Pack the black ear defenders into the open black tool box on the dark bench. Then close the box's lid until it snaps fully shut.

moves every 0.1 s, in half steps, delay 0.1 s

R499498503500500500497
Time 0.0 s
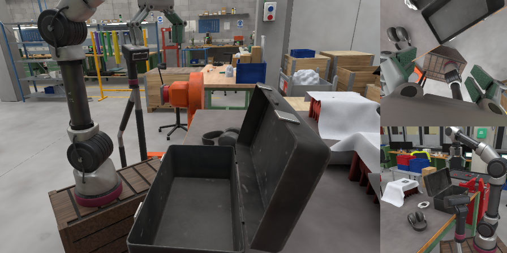C522 R479508422500600499418500443112

R507508510500498500500
R520526524500496500491
R534544539500492500500
R546558549500490500493
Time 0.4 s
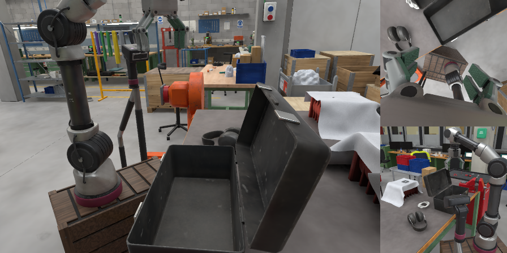C522 R483514426500600499420499441103

R550566554500490500500
R553570555502490499494
R553570557501488497500
R553570557501488497495
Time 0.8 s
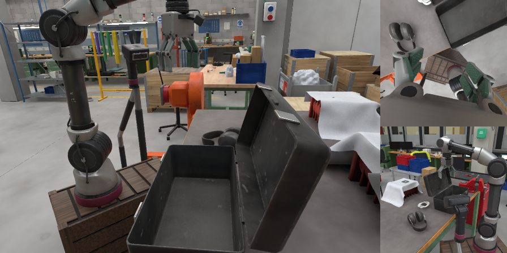C522 R495529437499600499425499434092

R552568557501488497500
R553570555502490499494
R553570555502490499500
R553570557501488497495
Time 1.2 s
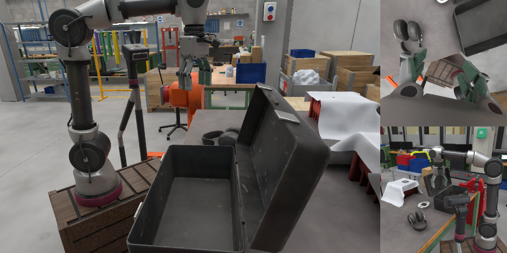C522 R508546450499600500431499428079

R553568557501488497500
R554570554502488499492
R554570554502488499500
R553572555499486498496
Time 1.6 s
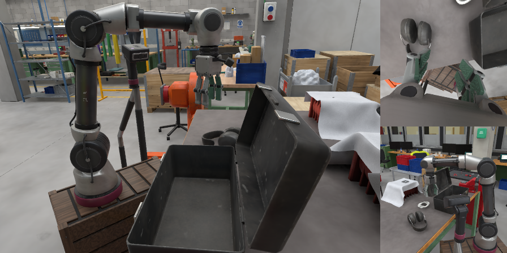C522 R519560460499600500437499422068

R551572551501486497500
R551574547501488497500
R548574539
R541572531
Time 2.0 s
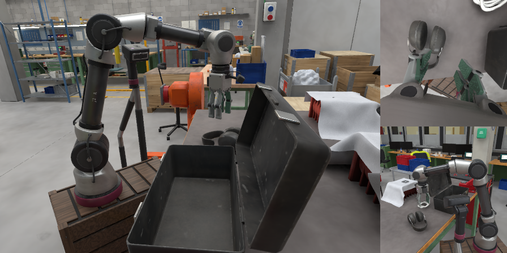C522 R530576470500600499444499417064

R529558519
R515538508
R505518502
hold
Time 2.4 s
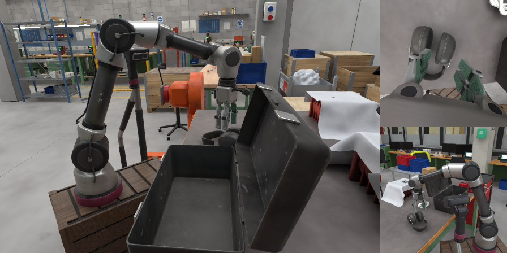C522 R535586472500600500444500417064

hold
R498496501
hold
hold
R496494502
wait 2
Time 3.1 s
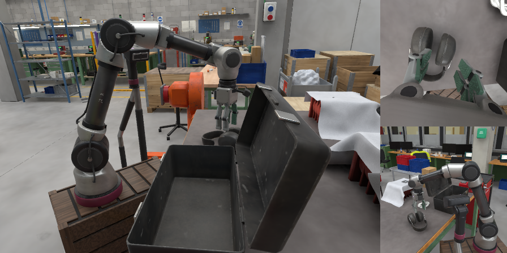C522 R535586472500600500444500417064

hold
R503512492
R506528484500498500500
R504538485
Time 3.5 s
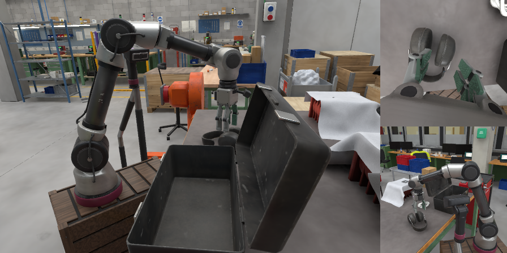C522 R536589470500600500444500417064

R501538493
R499540498
R497538499
R496534500
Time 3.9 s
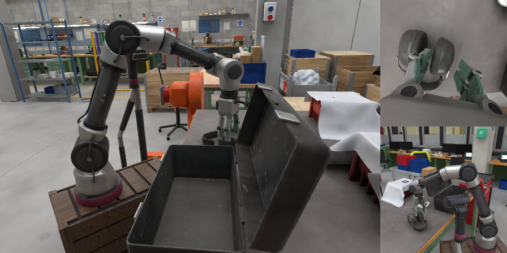C522 R536598469500600500444500417064

R498528501
R498516501
hold
hold
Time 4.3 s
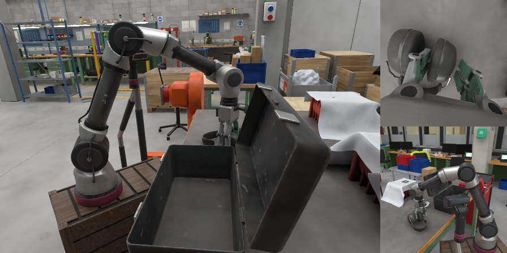C522 R536602469500600500444500417064

R496496502500500500460
R496496502500500500460
R498496501500500500460
R498496501500500500460
R497498499500500500460
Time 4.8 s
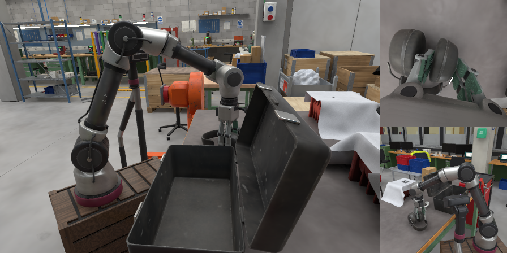C522 R536602469500600500444500417051

R496498500500500500490
R496498500500500500490
R496498500500500500490
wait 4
R491476500500502500500
R483450497500504500500
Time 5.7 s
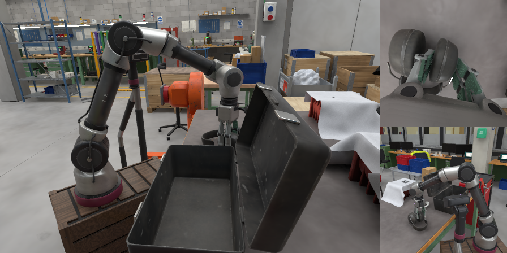C522 R535601469500600500444500417051

R472422493500506500500
R463406487500508500500
R453400476500512500500
R446406461500516500500
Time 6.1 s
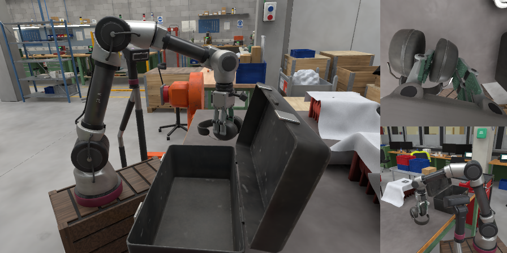C522 R528583466500600500439500421051

R440418449500524500500
R435428438500532500500
R434440427500534500500
R435452420501530502500
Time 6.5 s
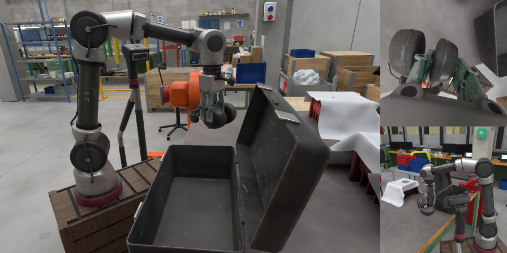C522 R515568453501600500424501435051

R442460410499528503500
R447466403498528501500
R456474397498530501500
R461480395498534501500
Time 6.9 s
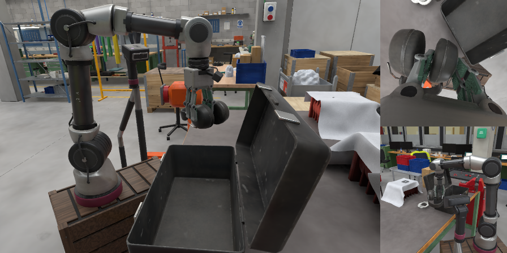C522 R504562433500600501412501453051

R468486391498536501500
R472488389498534501500
R476492389498534501500
R480494388497532499500
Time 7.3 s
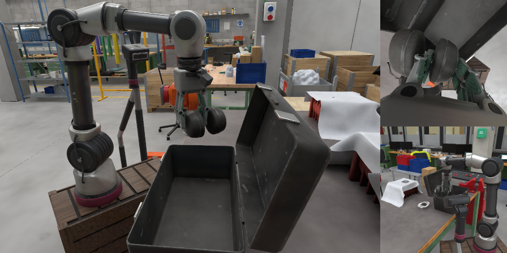C522 R498560410500600501403500477051

R480496388497530499500
R482498387498530501500
R482498391498532501500
R482500398498532501500
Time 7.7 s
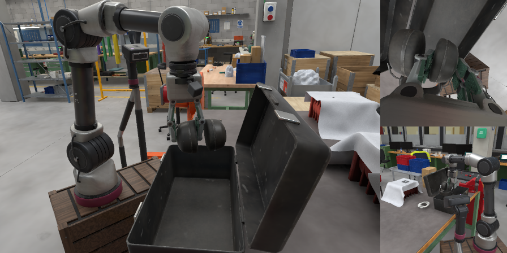C522 R494560386500600501400500499051

R484508410497526499500
R488520428497518499500
R492524455497510499500
R497524479
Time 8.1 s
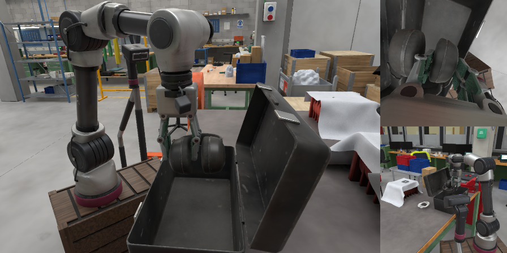C522 R492564371500600500401500514051

R499514494
hold
hold
R499496503
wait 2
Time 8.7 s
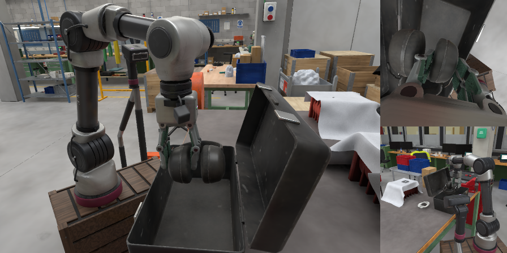C522 R492566370500600500401500514051

R499496503
R500496504
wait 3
R498518501
R499540503
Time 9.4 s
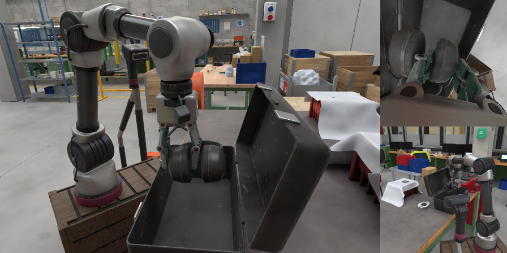C522 R492568370500600500401500514051

R499556503
R497562504
R496570502
R499572503
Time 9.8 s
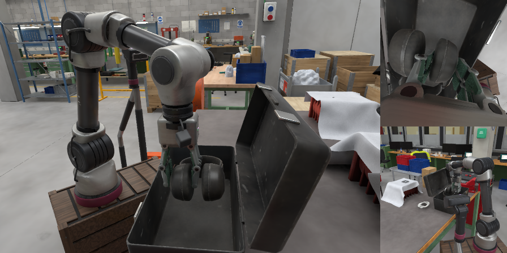C522 R492582370500600500401500514051

R499568503
R499560503
R496544502
R497532504
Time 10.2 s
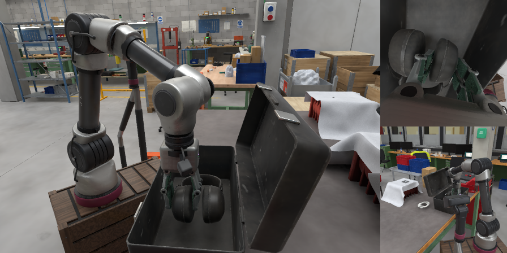C522 R492596370500600500401500513051

R499524503
R499522503500500500510
R498512501500500500509
hold
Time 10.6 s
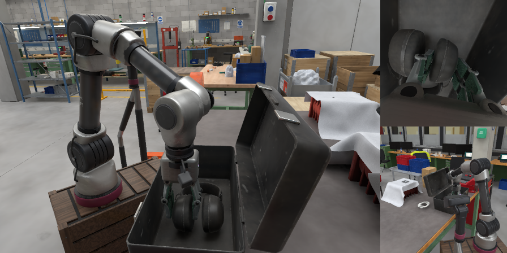C522 R492601370500600500401500513051

hold
hold
hold
hold
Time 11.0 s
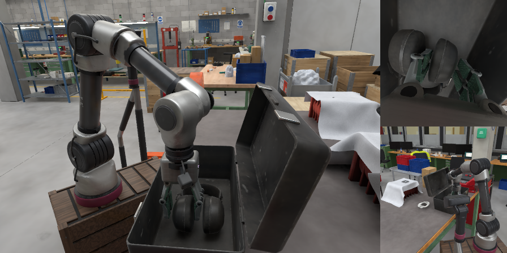C522 R492601370500600500401500513060

hold
R499472503
R499444503
R501414502
R501398502
R507388501
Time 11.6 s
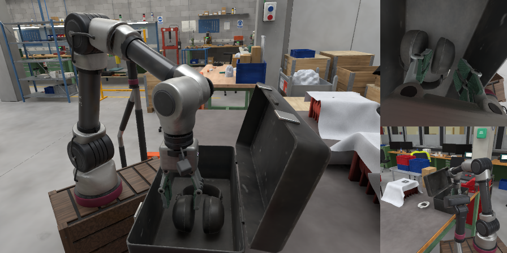C522 R492588370500600500401500514060

R516388501500500500508
R532390502499500494500
R546394505498500487517
R554398506499500483500
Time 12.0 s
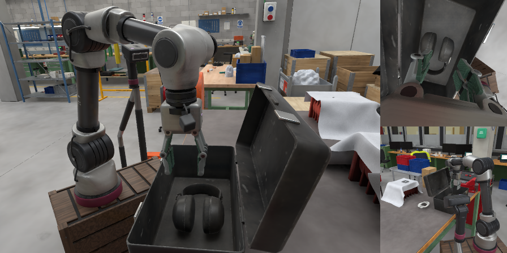C522 R497565370503600499401503514060

R557398504499500483525
R559398503499500483500
R559400503499500483508
R562402504499500483500
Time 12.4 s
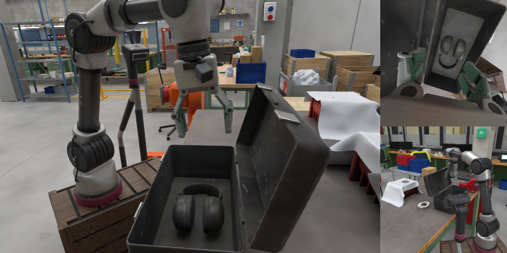C522 R509544371515599497402515514088

R568410503499500483503
R581440499498500487500
R592474494498500492500
R599506490
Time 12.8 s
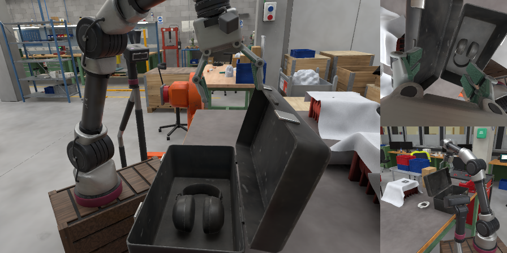C522 R524528371524597496404524514096

R597526489
R588538489
R574544492
R540550496
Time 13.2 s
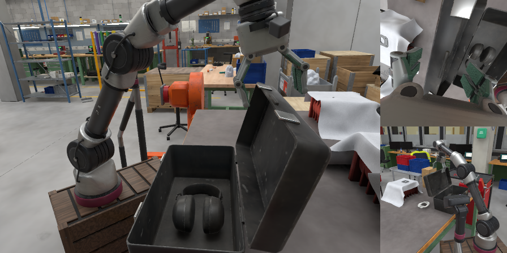C522 R544534368525597496404525514096

R507556501
R486550504
R481542502
R486522502
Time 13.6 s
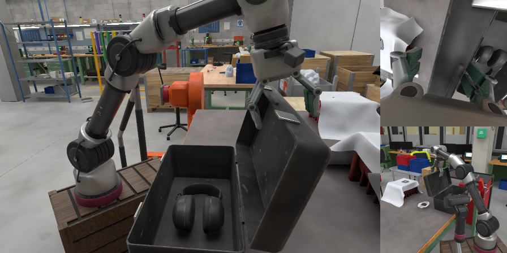C522 R546546368525597496404526513096

hold
hold
hold
R496498502
hold
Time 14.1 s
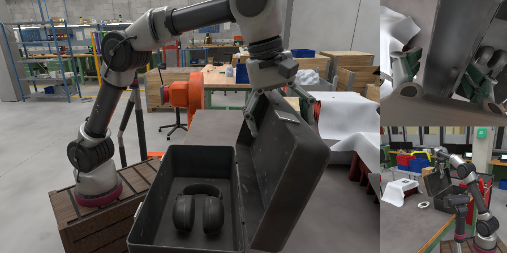C522 R545548368525597496404526513096

R486490504
R468478507501500497500
R444468509500500491500
R427464510498500487500
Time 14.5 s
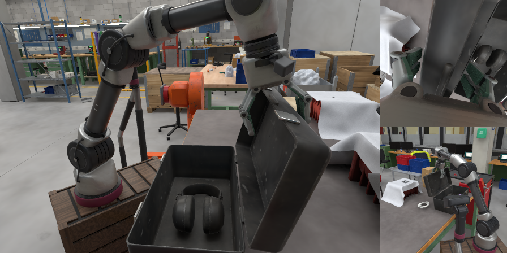C522 R541545369527596496405527514096

R417466511497500484500
R413472513498500481500
R411480513497500479500
R411490513497502479500
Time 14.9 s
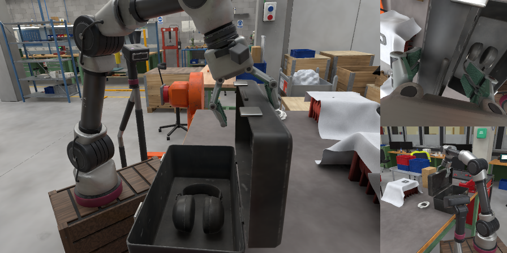C522 R524540371539592495409540513096

R411502513497502479500
R415512512497500479500
R419524512497500479500
R424536512497500479500
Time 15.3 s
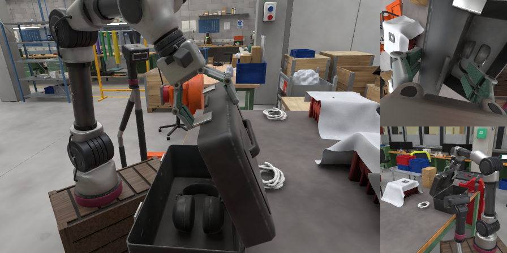C522 R503543374556583492418556511096

R432548510497500479500
R440556509498500481500
R452554507499502483500
R464548508498502486500
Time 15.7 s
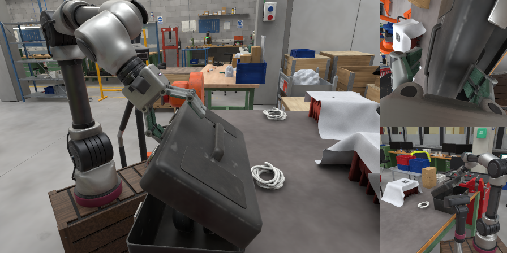C522 R492553375567574491427567510096

R472542507498500487500
R478538506499500489500
R480538505499500489500
R480538505497500488500
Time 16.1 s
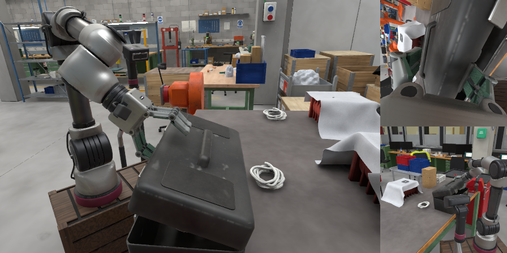C522 R486563376574566489434575509097

R476530505498500492500
R468514507
R461502507
R460498508
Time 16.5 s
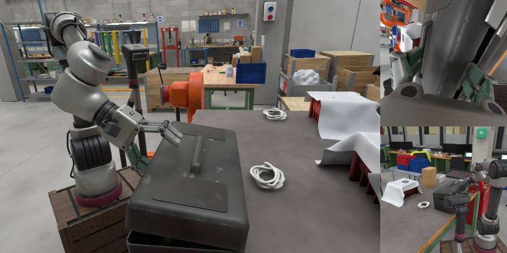C522 R480569377577562489438578508096

R465506506500500500500
R476526505
R486538504
R493534503
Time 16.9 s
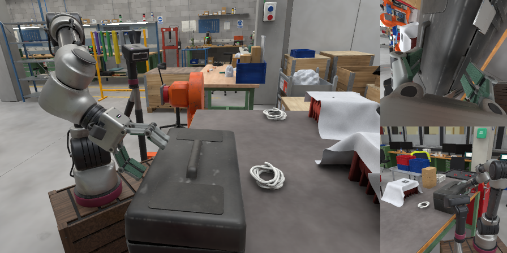C522 R474573378578562489439578508096

R497526504
R499522503
R499522503
R499522503
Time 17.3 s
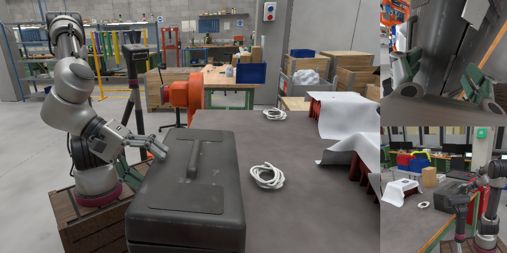C522 R474579378578562489439578508097

R499520503
hold
hold
R501506502502500504507
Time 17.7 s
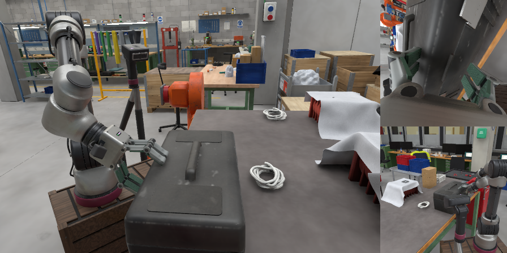C522 R473581378579561489440579508099

hold
hold
hold
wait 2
R497478504
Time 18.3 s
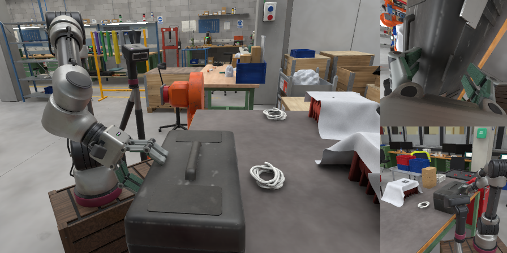C522 R473581378579561489440580508099

R493448503503500505510
R486414504499500503505
R483396506500500500512
R481390507
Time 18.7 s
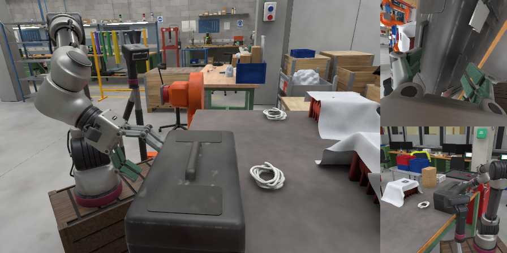C522 R471566378577562489438578509099

R482398504500500500513
R484416503
R488440503
R495468504
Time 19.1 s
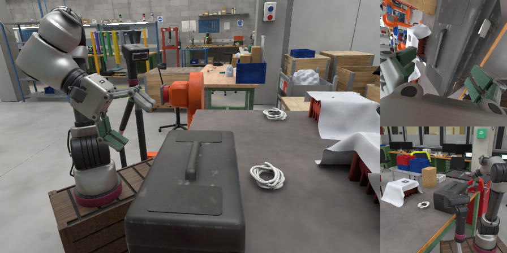C522 R467549379577563489438578509112

R499488503
hold
hold
hold
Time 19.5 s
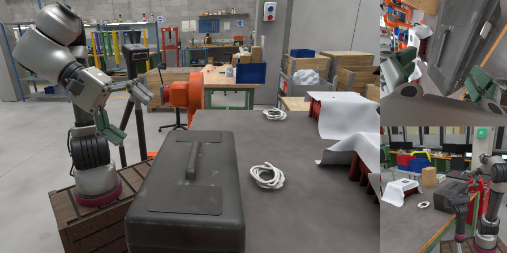C522 R467547379577563489438578509112

hold
hold
hold
hold
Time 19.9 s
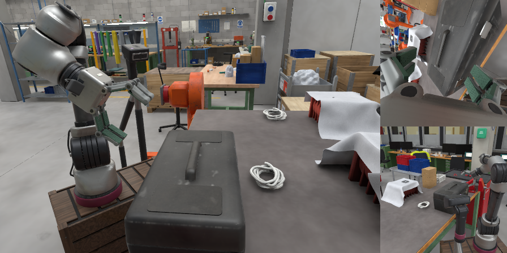C522 R467547379577562489438578509112

hold
hold
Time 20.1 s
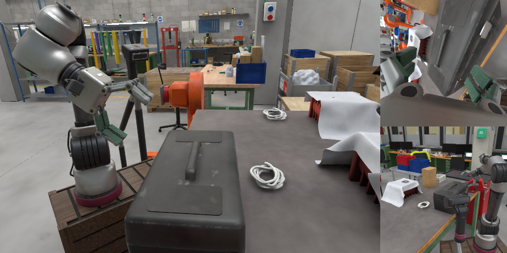C522 R467547379577562489438578509112

hold
hold
hold
hold
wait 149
done
